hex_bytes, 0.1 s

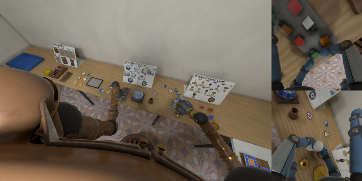R 381 787 370, -15 67 73, 98 0 20, 26, tips 0 -22 178, 127 0 173, 0 23 179, -116 0 177. L -205 1024 539, 0 100 0, 96 0 -27, 29, tips 0 25 163, 144 0 159, 0 -24 163, -144 0 160. Base. Head 18 57. Camera 1040, 0 84 54, 100 0 0

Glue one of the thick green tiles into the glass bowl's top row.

800800800800800800F108008008008008008008008008008008008008057FE805800800800D8D800800800800800800800800800800800800800800800800800
